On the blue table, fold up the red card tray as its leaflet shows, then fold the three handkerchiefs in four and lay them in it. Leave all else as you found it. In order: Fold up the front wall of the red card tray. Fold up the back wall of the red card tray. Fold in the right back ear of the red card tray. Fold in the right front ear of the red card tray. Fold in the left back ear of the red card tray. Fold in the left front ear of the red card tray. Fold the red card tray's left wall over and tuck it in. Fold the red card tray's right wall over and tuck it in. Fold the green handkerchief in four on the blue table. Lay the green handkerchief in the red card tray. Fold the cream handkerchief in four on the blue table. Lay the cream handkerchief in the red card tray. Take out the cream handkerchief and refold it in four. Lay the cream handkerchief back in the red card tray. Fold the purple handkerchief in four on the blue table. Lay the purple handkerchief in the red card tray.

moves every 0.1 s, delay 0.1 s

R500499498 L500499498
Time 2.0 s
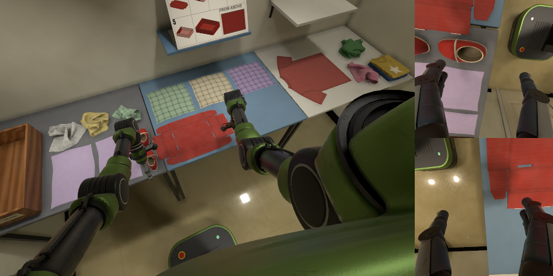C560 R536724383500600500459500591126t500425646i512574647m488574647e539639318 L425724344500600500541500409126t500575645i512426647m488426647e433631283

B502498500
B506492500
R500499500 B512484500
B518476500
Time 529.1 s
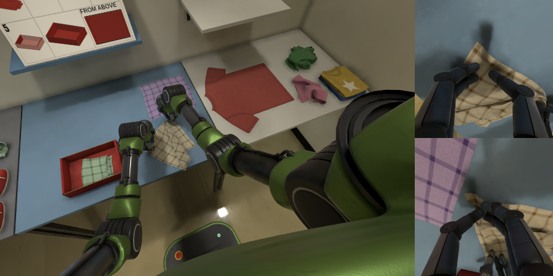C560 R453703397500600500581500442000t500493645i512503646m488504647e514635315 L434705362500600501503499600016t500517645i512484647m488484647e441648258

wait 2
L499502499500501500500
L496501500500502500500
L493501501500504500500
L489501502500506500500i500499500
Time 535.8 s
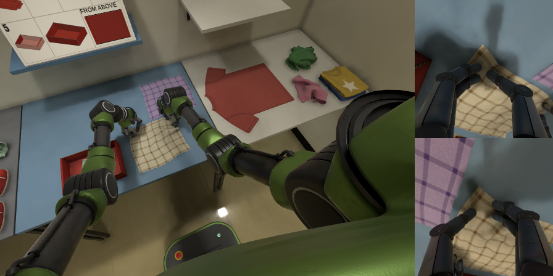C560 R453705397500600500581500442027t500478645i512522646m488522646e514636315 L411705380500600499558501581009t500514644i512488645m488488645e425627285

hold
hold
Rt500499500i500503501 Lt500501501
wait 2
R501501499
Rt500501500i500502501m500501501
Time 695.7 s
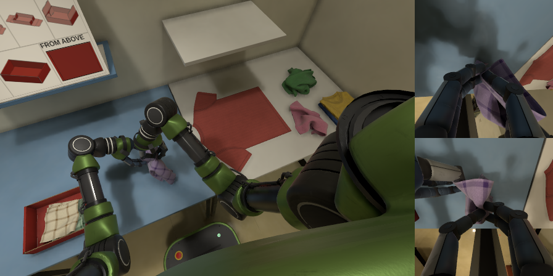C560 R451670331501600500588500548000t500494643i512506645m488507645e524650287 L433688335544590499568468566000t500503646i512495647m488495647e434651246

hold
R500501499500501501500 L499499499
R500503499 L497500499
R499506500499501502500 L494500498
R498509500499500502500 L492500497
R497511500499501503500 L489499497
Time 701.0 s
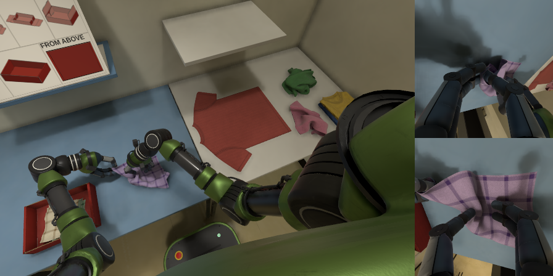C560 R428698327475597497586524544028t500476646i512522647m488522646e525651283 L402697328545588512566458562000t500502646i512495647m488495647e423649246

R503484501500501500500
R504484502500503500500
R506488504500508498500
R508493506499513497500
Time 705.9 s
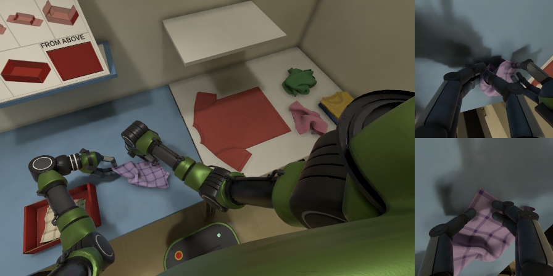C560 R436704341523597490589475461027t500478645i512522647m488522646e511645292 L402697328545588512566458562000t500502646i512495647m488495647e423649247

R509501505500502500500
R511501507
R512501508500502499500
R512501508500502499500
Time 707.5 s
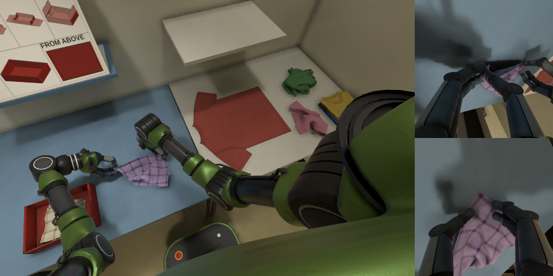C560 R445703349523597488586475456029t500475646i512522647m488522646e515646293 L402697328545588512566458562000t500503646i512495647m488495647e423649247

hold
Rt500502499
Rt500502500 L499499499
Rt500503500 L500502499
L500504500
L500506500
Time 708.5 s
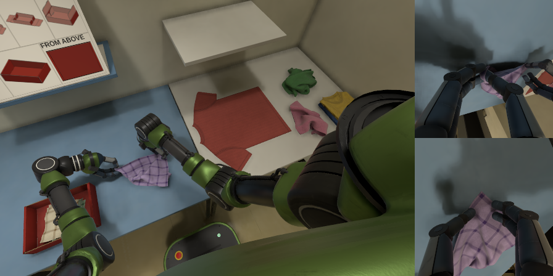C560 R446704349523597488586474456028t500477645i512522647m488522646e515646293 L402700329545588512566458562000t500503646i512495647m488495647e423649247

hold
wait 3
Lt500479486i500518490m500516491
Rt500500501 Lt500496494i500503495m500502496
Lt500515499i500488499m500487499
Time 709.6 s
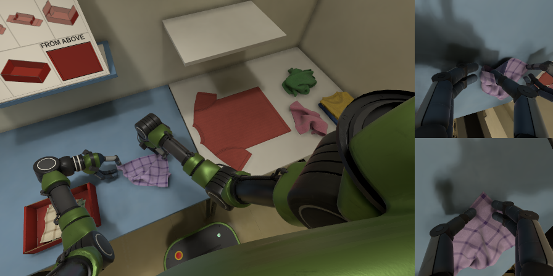C560 R446704349523597488586474455026t500478645i512522647m488522646e515646293 L402701329545588512566458562025t500522645i512480647m488479646e423649247

Rt500498500
Li500501500m500501500
hold
Rt500498501 L500499500
L499499502
Rt500498501 L497499505
L496499508
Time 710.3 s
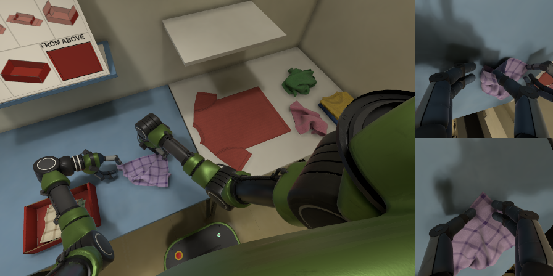C560 R446704349523597488586474455027t500478645i512522647m488522646e515646293 L402701329545588512566458562029t500523646i512478647m488478647e422648248

L494498511
Rt500497501 L493498512
L491497513
L491496513
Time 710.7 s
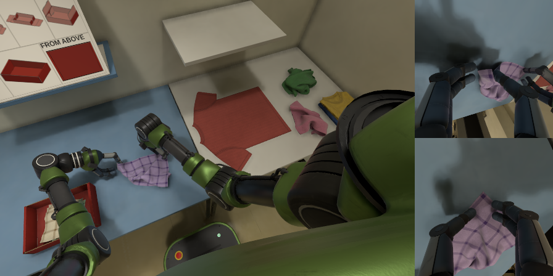C560 R446704349523597488586474455027t500478645i512522647m488522646e515646293 L399700333545588512566458562029t500523646i512478647m488478647e419646252

L491495513
L492495512
L494496510
L496497507
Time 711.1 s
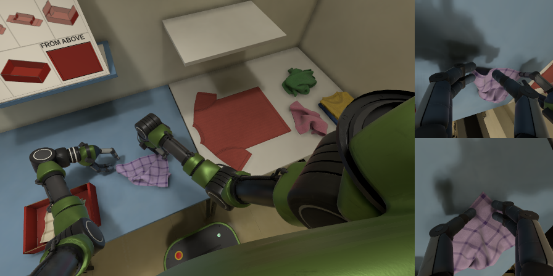C560 R446704349523597488586474455027t500478645i512522647m488522646e515646293 L396699338545588512566458562029t500523646i512478647m488478647e415643256

Rt500496501 L498498504
hold
L500499500
hold
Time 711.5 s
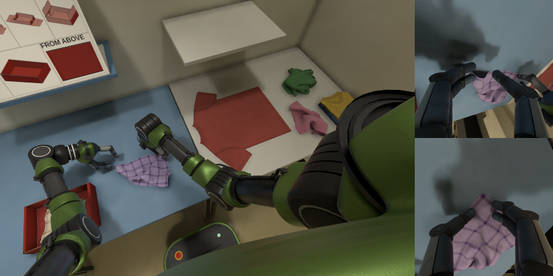C560 R446704349523597488586474455027t500477645i512522647m488522646e515646293 L395699339545588512566458562029t500523646i512478647m488478647e414642257

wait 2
R502501501
R503500501
R505500502500501500500
R507501503t500496501
R509501504500502500500
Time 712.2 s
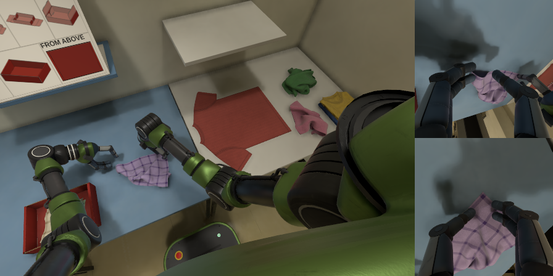C560 R447704350523597488586474455028t500476646i512522647m488522646e516646293 L395699339545588512566458562029t500523646i512478647m488478647e414642257

R510501505500502500500
R511501506500503500500t500498501
R512501506
R512501505499502499500t500499501
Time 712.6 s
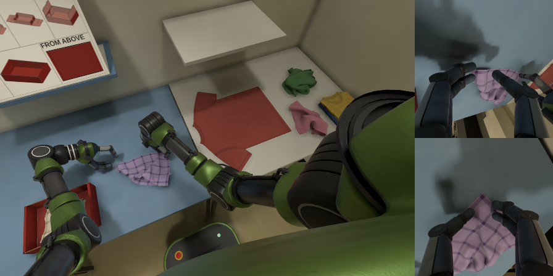C560 R449704351522597488585475453029t500475646i512522647m488522646e517647293 L395699339545588512566458562029t500523646i512478647m488478647e414642257

R512501505499502499500
R512501505t500500501
R512501505500502499500
R512502505500503499500t500501500
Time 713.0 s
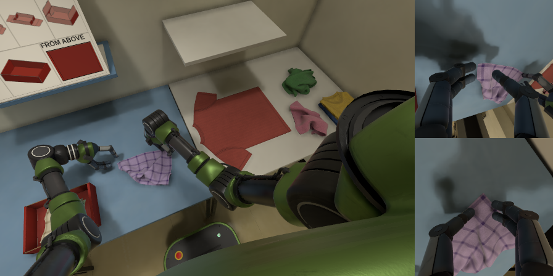C560 R452703353522597487584474452029t500475646i512522647m488522646e518647293 L395699339545588512566458562029t500523646i512478647m488478647e414642257

R511501505
R509501504500502500500
R507501503
R505501501t500499499
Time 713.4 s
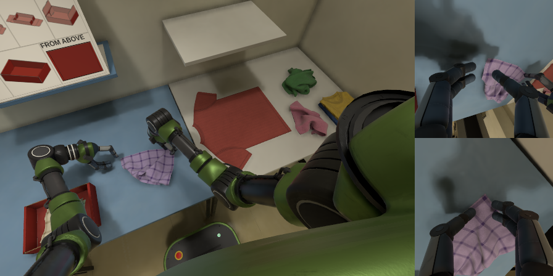C560 R455704355522597486582474449027t500477646i512522647m488522646e519647293 L395699339545588512566458562029t500523646i512478647m488478647e414642257

hold
hold
hold
hold
Rt500499501 L502498500499499502500
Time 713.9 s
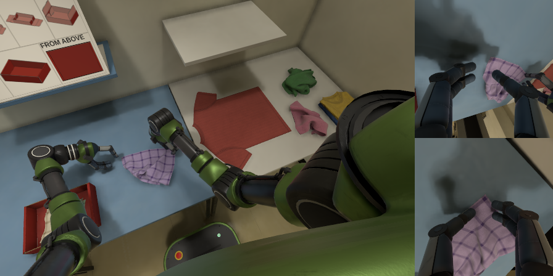C560 R456704355522597486582474449028t500477645i512522647m488522646e520648293 L395699339545588512566458562029t500523646i512478647m488478647e414642257

L503497500498497503500
L505496500497494506500
L507496499496492508500
L508495500495490510500
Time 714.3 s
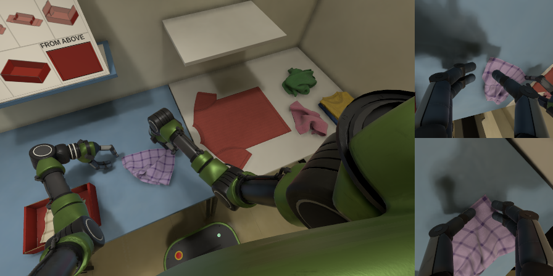C560 R456704355522597486582474449028t500477645i512522647m488522646e520648293 L395698339541591511565463566029t500523646i512478647m488478647e416644256

L509494500494489512500
L509494500493488513500
L509493500493487513500
L509494500493487513500
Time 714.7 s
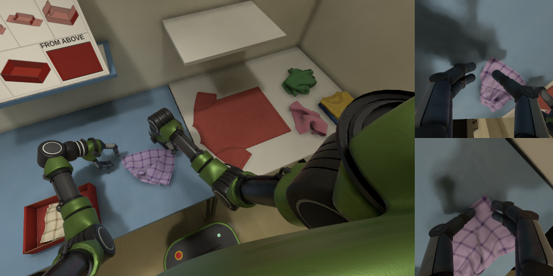C560 R456704356522597486582474449028t500477645i512522647m488522646e520648293 L398696339524597508558479578029t500523646i512478647m488478647e425648251

L510494501494487512500
L510496502493487511500
L510499502492486509500
Rt500500501 L510502503490485507500
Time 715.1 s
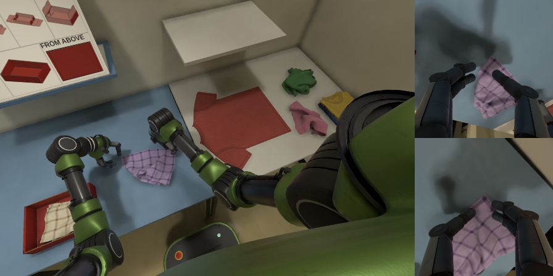C560 R456704356522597486582474449028t500477645i512522647m488522646e520648293 L400695340510599502547494588029t500523646i512478647m488478647e430650249

L510504504490485506500
L510504504490485506500
L510504504490485506500
Rt500499500 L511504504490485506500
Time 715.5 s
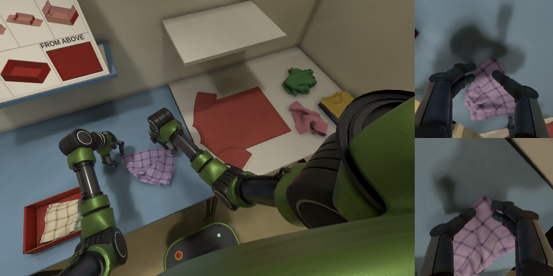C560 R456704356522597487582474449027t500477646i512522647m488522646e520648293 L403696341504600492532506595029t500523646i512478647m488478647e431649250

L511505504490485506500
L510505504490485506500
Rt500499500 L509506504490485506500
L508508503493489504500
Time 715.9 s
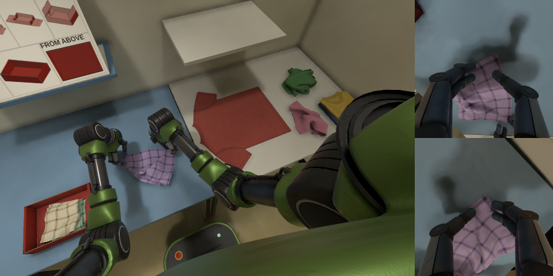C560 R456704356522597487582474449027t500477646i512522647m488522646e520648293 L406698342500598480513520597029t500523646i512478647m488478647e433648254

L507511502495493502500
L505511500498497501500
L503508501
L502505500
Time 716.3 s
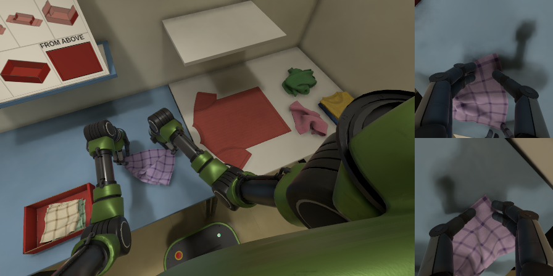C560 R456704355522597486582474449027t500477645i512522647m488522646e520648293 L408702343499597474504526596029t500523646i512478647m488478647e434647258

hold
hold
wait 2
L500501499
L500503499
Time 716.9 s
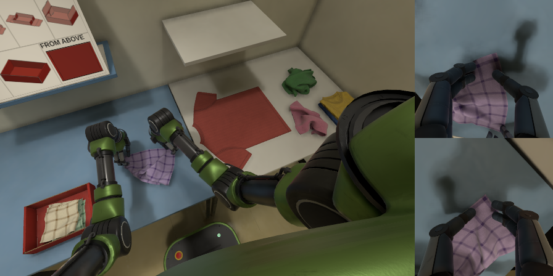C560 R456704355522597486582474449028t500477645i512522647m488522646e520648293 L409703343499597474504526597029t500523646i512478647m488478647e434647258

L501504499
R501501500 L501504499
Rt500499500 L501504499
R500501502 L500502499
R499501504 L500502500
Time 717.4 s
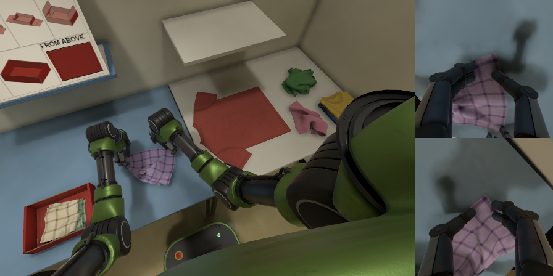C560 R456704356522597486582474449027t500477645i512522647m488522646e520648293 L408704343499597475504525597027t500522645i512478647m488478647e434647258

R499500506 L499501501
R498500507 L499501503t500503501
R497501508 L498501504
R496501510t500498501 L498501504t500504501
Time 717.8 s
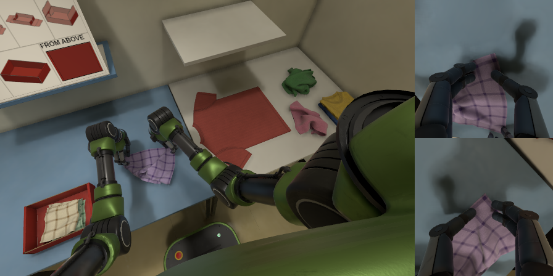C560 R455704358522597486582474449027t500478645i512522647m488522646e518646295 L408704344499597474504526597026t500521645i512478647m488478647e433647259

R496501511t500497501 L498501505
R496500512 L497501505t500505501
R496501512t500496501 L497501506
R495501513 L497501506t500505501
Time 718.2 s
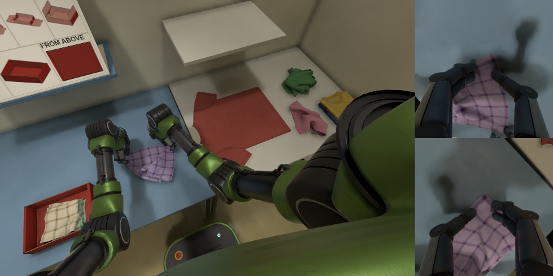C560 R454704362522597486582474449026t500478645i512522647m488522646e516644299 L407704346499597474504526597027t500522645i512478647m488478647e432645261

R495501513 L498501506t500505501
R496501512t500495501 L498501505
R496501512t500495502 L497501505
R496501511t500495502 L497501505
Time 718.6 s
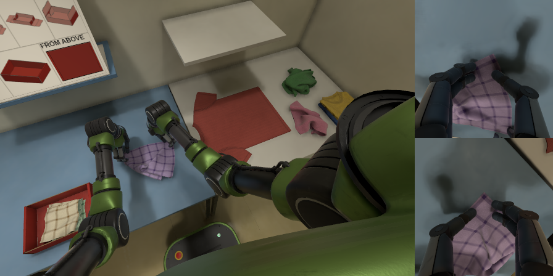C560 R452704366522597486582474449026t500478645i512522647m488522646e513642302 L406704349499597474504526597028t500523645i512478647m488478647e432644264

R496501511t500494502 L498501505t500505502
R497501510 L498501505
R497501509 L498501504
R498501507 L499502503
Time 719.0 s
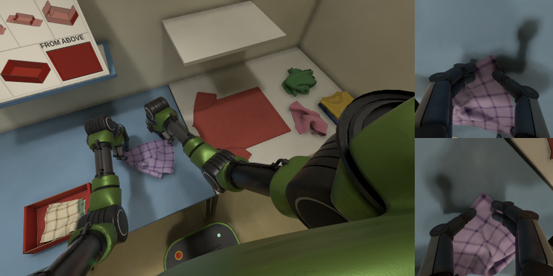C560 R450704370522597486582474449027t500478645i512522647m488522646e511640306 L405704351499597474504526597028t500523646i512478647m488478647e431643266

R499501505t500494501 L499502502
Lt500504501
R500501501
hold
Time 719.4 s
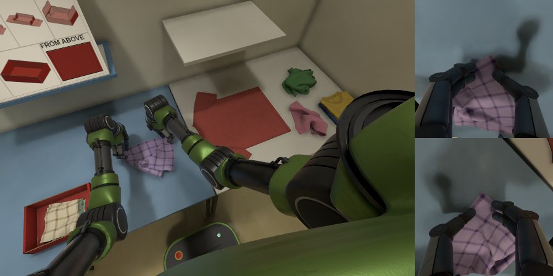C560 R450704372522597486582474449028t500477645i512522647m488522646e510639306 L405704351499597475504525597028t500523646i512478647m488478647e431643266

hold
R500500499500500501500 L501501499500500500500
R500499499501500502500 L501500499502500500500
R500498498503500504500 L502498499504500500500
R499497497504500506500 L502497499506500500500
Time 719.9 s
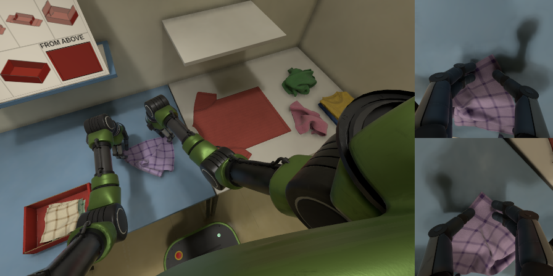C560 R450703371520597488583477449031t500474646i512522647m488522646e511640305 L405703351499597477504523597030t500525646i512478647m488478647e431644264

R499498495505500508500t500499501 L503498500508500500500
R499500495506500509500t500502500 L504500500510500500500t500499499
R499502495506500509500t500504499 L504502500511500500500t500497499
R499503495506500509500t500504499 L504503500512500500500t500497499
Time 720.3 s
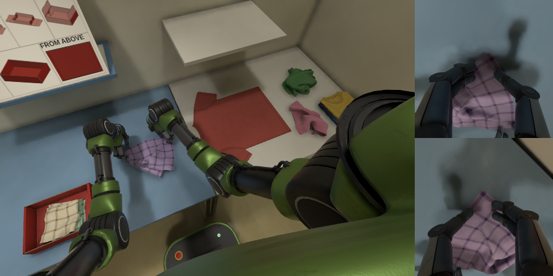C560 R449704370510599494584488448030t500474646i512522647m488522646e516644300 L406704352499599487504513599031t500526646i512478647m488478647e433646259

R500503497505500508500 L502503500510500500500
R501504498504500507500 L502504499508500499500
R501503498 L501503499505500499500t500499500
R501502499502500503500 L501502499503500500500
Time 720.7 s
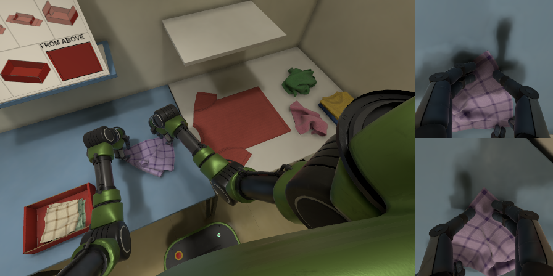C560 R449705370502600499585498447028t500476646i512522647m488522646e520647296 L406705352500600498504502600029t500524646i512478647m488478647e434649254

L500501499502500500500
R501501499
hold
hold
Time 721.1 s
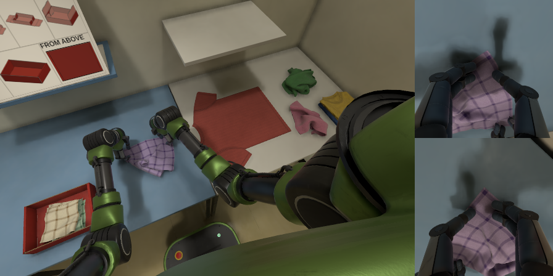C560 R449705370500600500585500447028t500477646i512522647m488522646e521647295 L406705352500600500504500600028t500523645i512478647m488478647e434649253

R500501499 L501501499
R500502499 L501502499
hold
L501503499
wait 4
R501503499t500505500i500495500m500496500 Lt500495500i500505500m500505500
hold
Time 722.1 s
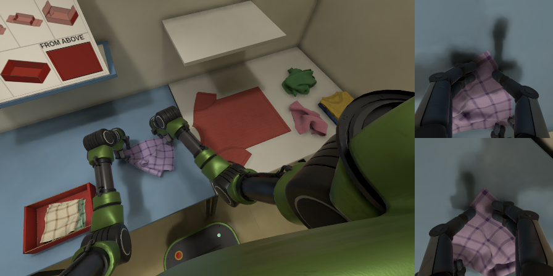C560 R448705370500600500585500447026t500478645i512521646m488521646e520647296 L406705353500600500504500600027t500522645i512479647m488479646e434649253

R501502499t500505500m500496500 Li500505500m500505500
Rt500505500i500496500m500496500 Lt500495500i500505500m500505500
Rt500505500i500496500m500496500 Li500505500m500505500
Rt500505500i500496500m500496500 Lt500496500i500505500m500505500
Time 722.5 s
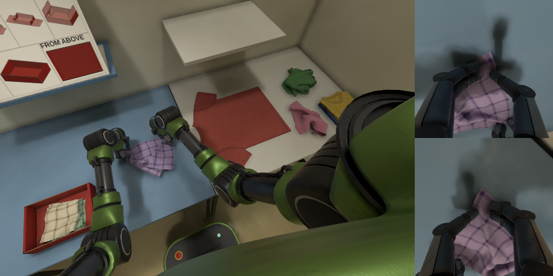C560 R448705370500600500585500447016t500483646i512516646m488516646e521647296 L406705353500600500504500600015t500516645i512485646m488485646e434649253

Rt500505500i500496500m500496500 Lt500496500i500505500m500505500
Rt500505500i500496500m500496500 Lt500496500i500504500m500505500
R501503499t500505500i500496500m500496500 Lt500496500i500504500m500505500
Rt500506499i500496500m500496500 Lt500496500i500504500m500505500
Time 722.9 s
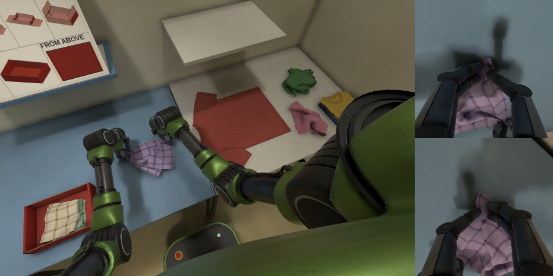C560 R448705370500600500585500447007t500487646i512511646m488512646e521647296 L406705353500600500504500600005t500512645i512490646m488490646e434649253

Rt500506499i500496500m500496500 Lt500496500i500504500m500505500
R502503498t500506499i500496500m500496500 Lt500496500i500504500m500505500
Rt500505500i500496500m500495500 L500503498t500496500i500504500m500505500
Rt500505500i500496500m500495500 Lt500501500i500505500m500505500
